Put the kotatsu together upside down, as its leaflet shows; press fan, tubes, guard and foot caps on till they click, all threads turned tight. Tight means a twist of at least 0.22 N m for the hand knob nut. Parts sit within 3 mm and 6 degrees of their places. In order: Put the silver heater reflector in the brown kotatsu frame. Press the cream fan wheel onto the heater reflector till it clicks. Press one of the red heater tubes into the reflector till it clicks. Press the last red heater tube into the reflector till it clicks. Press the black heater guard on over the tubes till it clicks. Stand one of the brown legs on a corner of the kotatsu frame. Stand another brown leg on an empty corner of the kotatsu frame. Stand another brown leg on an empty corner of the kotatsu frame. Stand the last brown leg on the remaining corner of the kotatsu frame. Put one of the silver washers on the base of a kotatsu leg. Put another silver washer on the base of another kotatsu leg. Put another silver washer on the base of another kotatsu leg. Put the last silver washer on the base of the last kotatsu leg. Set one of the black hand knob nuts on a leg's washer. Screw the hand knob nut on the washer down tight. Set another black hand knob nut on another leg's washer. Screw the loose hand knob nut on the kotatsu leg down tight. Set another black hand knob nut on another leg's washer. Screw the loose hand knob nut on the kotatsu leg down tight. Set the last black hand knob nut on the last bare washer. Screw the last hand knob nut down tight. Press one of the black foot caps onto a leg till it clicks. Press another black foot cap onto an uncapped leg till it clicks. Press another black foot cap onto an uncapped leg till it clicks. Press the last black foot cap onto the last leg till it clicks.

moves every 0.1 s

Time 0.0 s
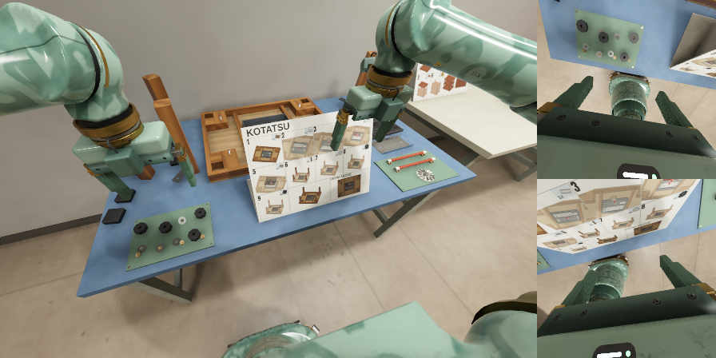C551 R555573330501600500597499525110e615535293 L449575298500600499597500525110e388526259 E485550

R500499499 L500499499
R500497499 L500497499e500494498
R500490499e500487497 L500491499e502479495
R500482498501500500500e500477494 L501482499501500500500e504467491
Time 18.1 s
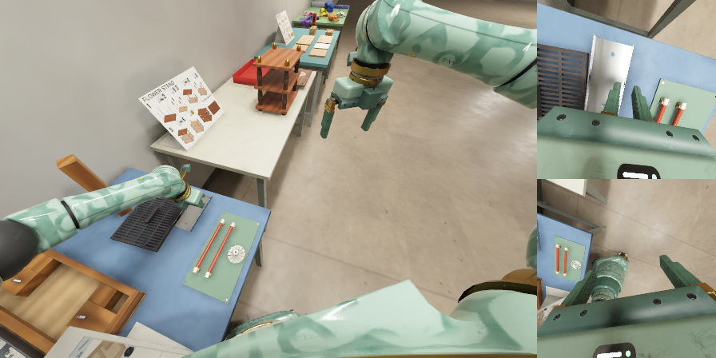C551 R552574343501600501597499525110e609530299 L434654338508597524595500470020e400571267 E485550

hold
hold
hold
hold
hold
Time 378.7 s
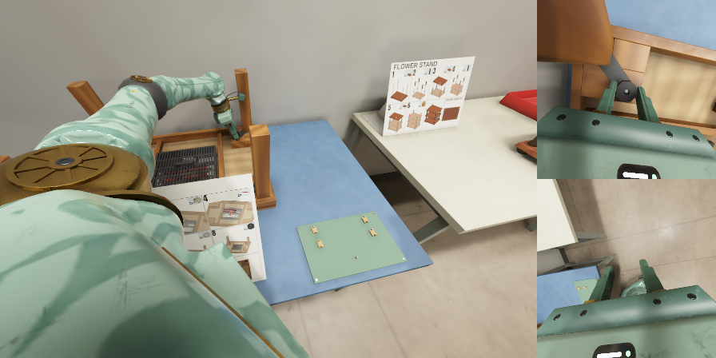C551 R647553224519598510521506402046e612527155 L467625410526597503517499401034e434550341 E548550

L500500499501532501500
L500500499501521500500
L499500499501509500500
hold
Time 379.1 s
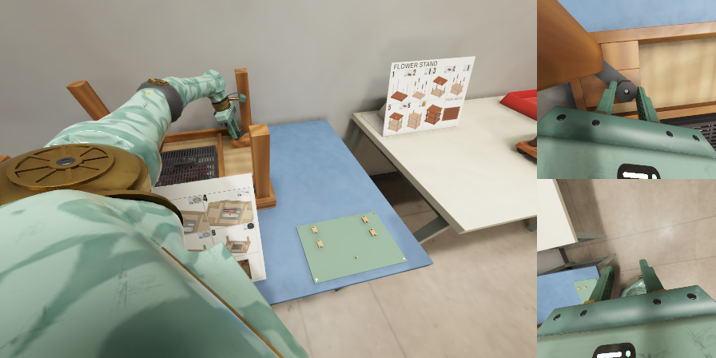C551 R647553223519598510521506402046e612526155 L467625410526597496488499401034e441552343 E548550

hold
L499500500501477501511
L499500501500452501500
L499499500500439499500
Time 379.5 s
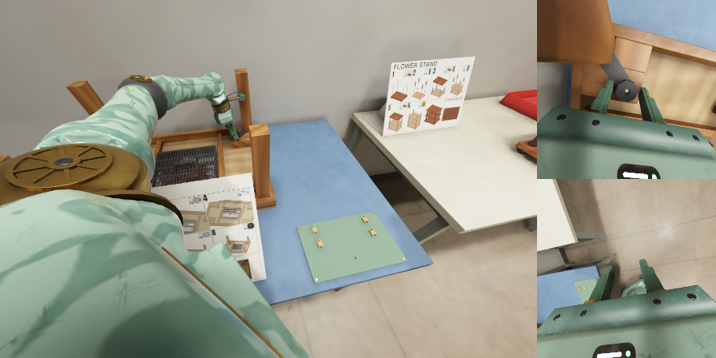C551 R647553224519598510521506402046e612527155 L467625410524597507531499405045e434550341 E548550

L500499500501437499500
L500499500501439499500e486489496
L500499500500437499500
L499499500499437499500
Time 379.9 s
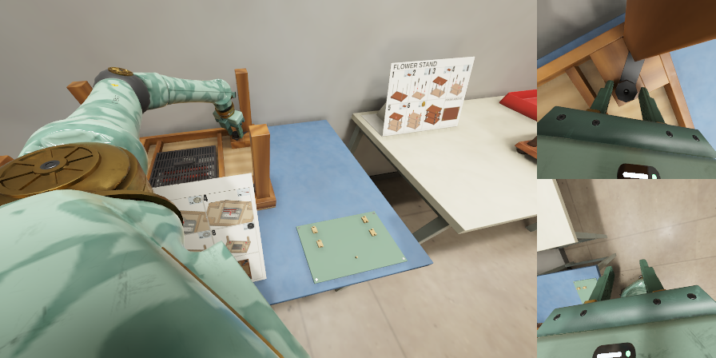C551 R647553224519598510521506402046e612527155 L467625410512597523589500454045e427546339 E548550

L499499500500442499500
L499499500500463499500
L499499500500487500460
L499500500500512500460
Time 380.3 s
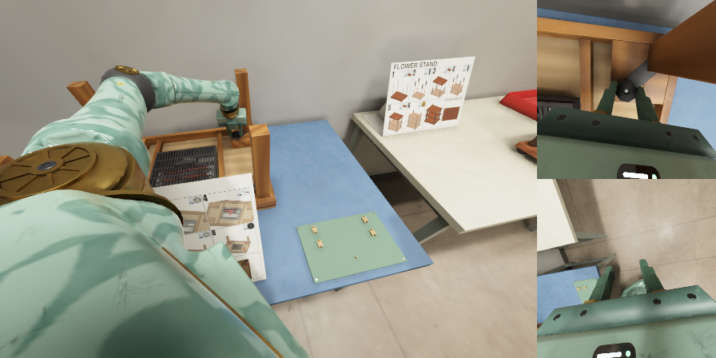C551 R647553224519598510521506402046e612527155 L466625410499597526600500506033e429545340 E548550

L500500500500526500467
L500500500500522500500
hold
hold
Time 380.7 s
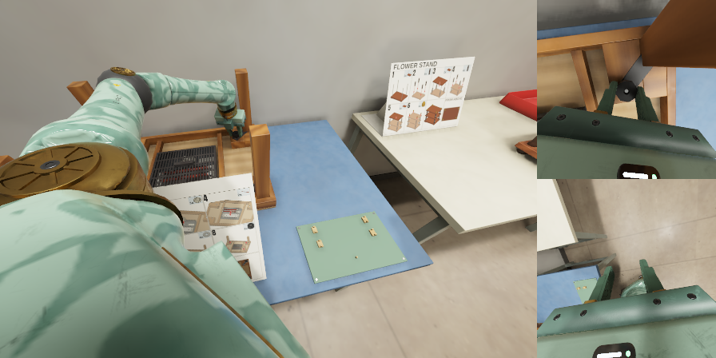C551 R647553224519598510521506402046e612527155 L466625411504597525599500484032e428546340 E548550

hold
L500500500500502500513
hold
hold
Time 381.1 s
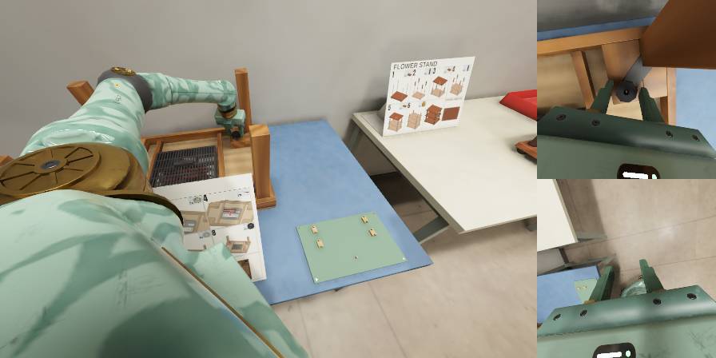C551 R647553224519598510521506402046e612527155 L466625411504597525599500483045e428546339 E548550

L500499499
hold
hold
hold
L499489500500499500500
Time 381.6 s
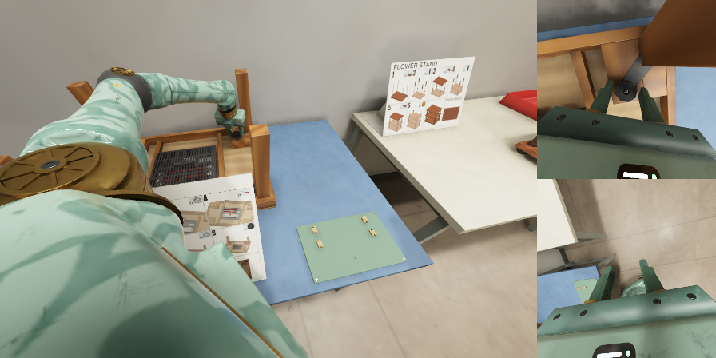C551 R647553224519598510521506402046e612527155 L466625410505597525598500483045e428546339 E548550

L499478499
L499467497500502500500
L500463494500507500500
L501469486500520500500
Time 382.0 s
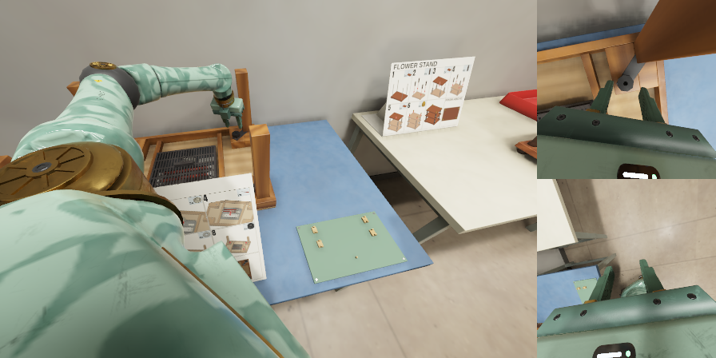C551 R647553224519598510521506402046e612527155 L466611409506597525597500476045e423543338 E548550

L502479477500533500500
L501484470500544501500
L501483466500550501500
L502483464500551500500
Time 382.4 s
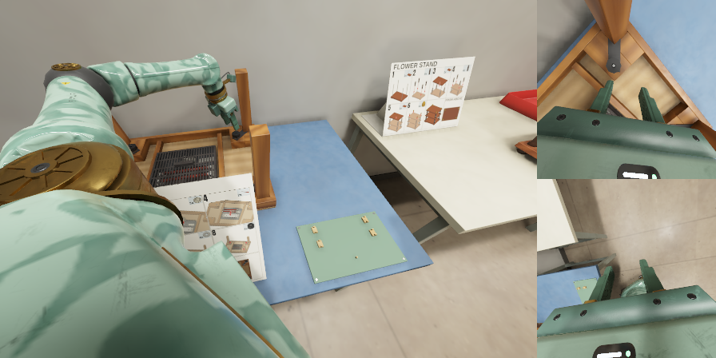C551 R647553224519598510521506402046e612527155 L467604396519597517564501424045e413542332 E548550

L501484466500547500500
L500488474500536500500
L500492483499525500500
L500496492499512500500
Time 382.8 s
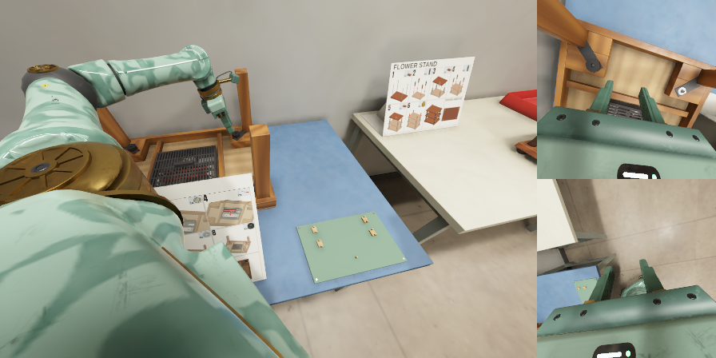C551 R647553224519598510521506402046e612527155 L467600388525597507526501404045e408541328 E548550

hold
L500500499
L500500499
hold
B498501505
B495503514
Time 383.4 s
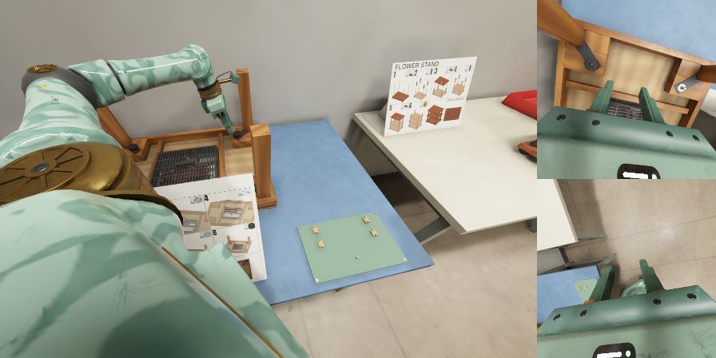C551 R647554224519598510521506402046e612527155 L467600387525597506523500403045e408541328 E548550

B490506525
B486508536
B482510546
B479512555
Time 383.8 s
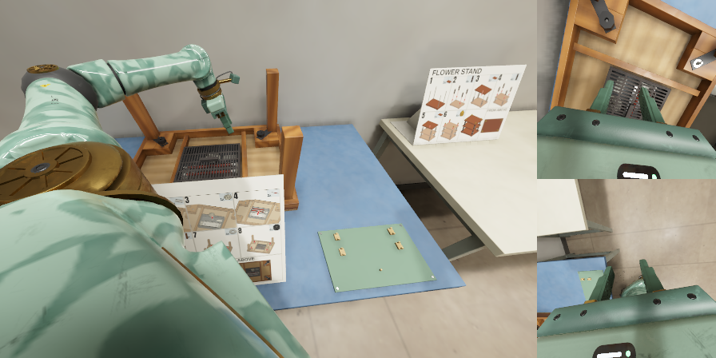C551 R647554224519598510521506402046e612527153 L467600387525597506523500403045e411541329 E548550

B476513563
B473514570
B470516576
B469517579
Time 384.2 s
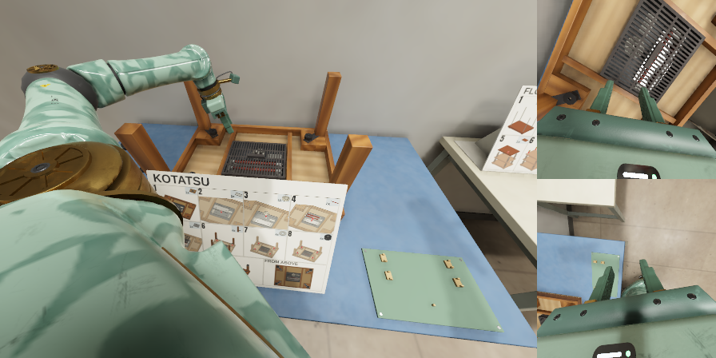C551 R647553224519598510521506402046e613527152 L467600387525597506523500403045e413541330 E548550

B467517583
B466517585
B467517583
B468517582
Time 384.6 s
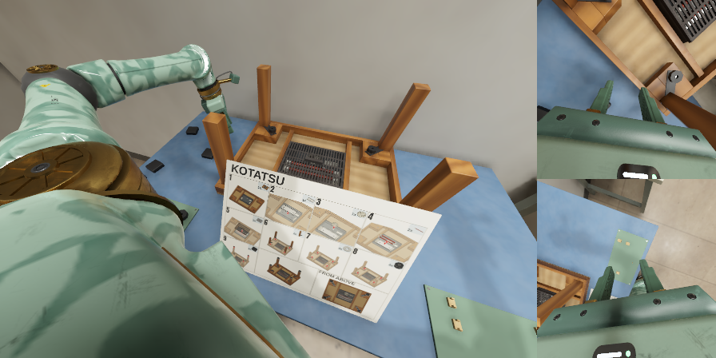C551 R647553224519598510521505402046e612527155 L467600387525597506523500403045e408541327 E548550

B469516578
B471515575
B474514568
B476513562
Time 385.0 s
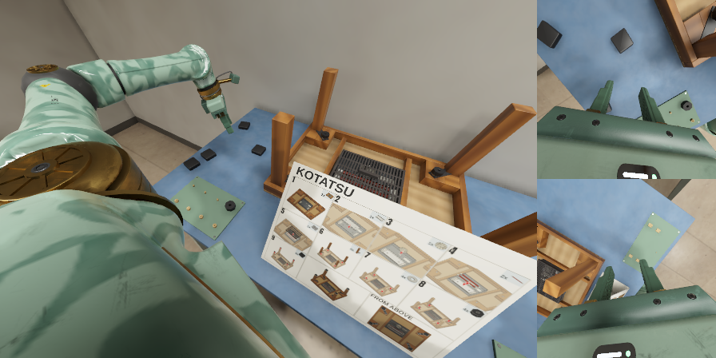C551 R647553224519598509521505402046e613527153 L467600387525597506523500403045e412541329 E548550

B479511553
B483509543
B488507533
B492505522
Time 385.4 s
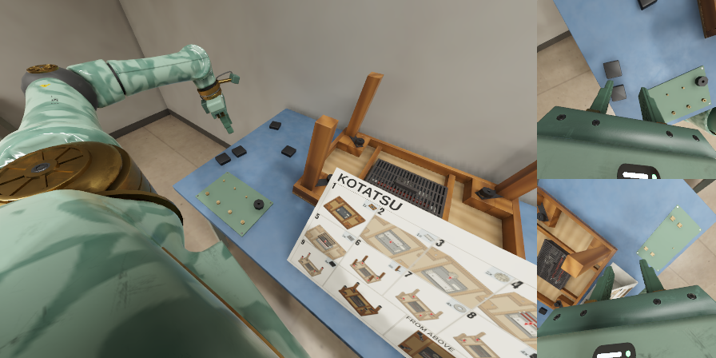C551 R647553224519598510521505402046e613527154 L467600387525597506523500403045e410541328 E548550

B496503511
hold
hold
hold
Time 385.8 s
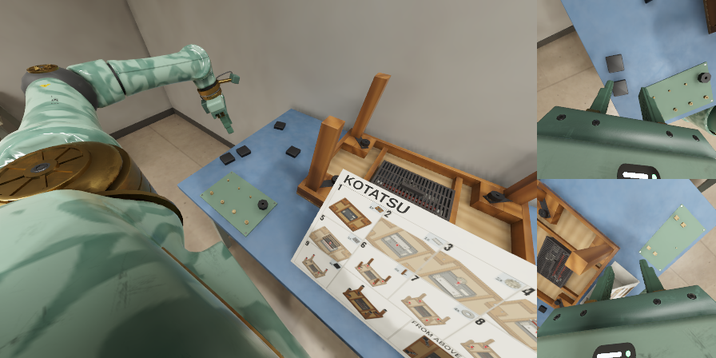C551 R647553224519598510521506402046e612527155 L467600387525597506523500403045e408541328 E548550

hold
L503502492500507500500
L508504482500516500500
L516508468500530500500
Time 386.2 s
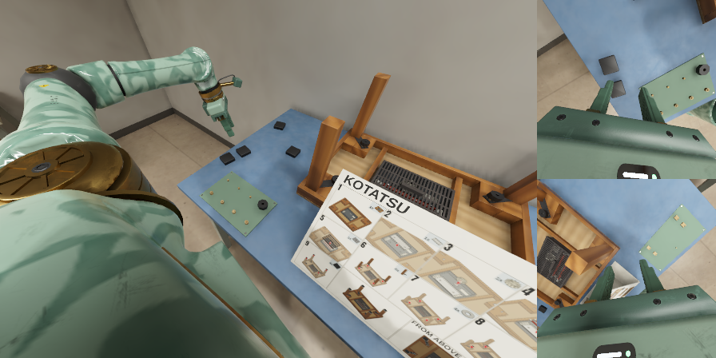C551 R647553224519598510521506402046e612527155 L469601382525597502508500400045e407541327 E548550

L522512456500542500500
L525514449500549500500
L526515447500551500500
L526514446500552500500
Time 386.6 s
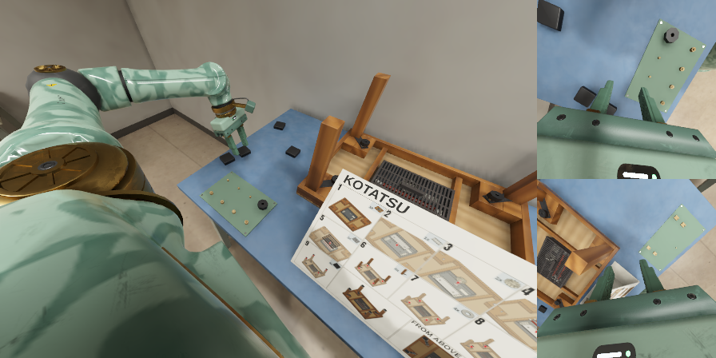C551 R647553224519598510521506402046e612527155 L478606364522597488450500413045e409541328 E548550

L526515446500553500500
L525514447500552500500
L524514448500551501500
L524514449500551500500e531505519
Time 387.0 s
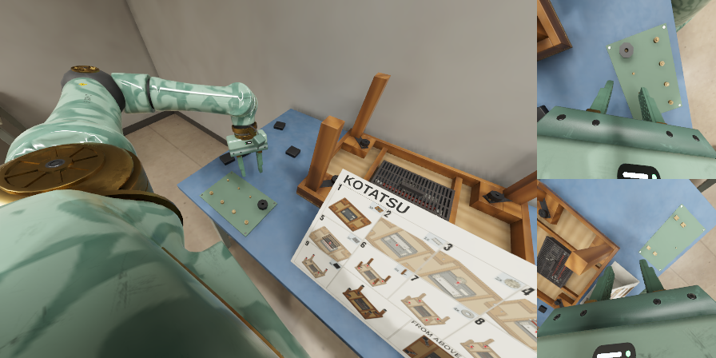C551 R647553224519598510521506402046e612527155 L490613339505597475402500480045e417543334 E548550

L523515452499549500500
L518516463500539500500
L513520474500527500500
L507524486500514500500
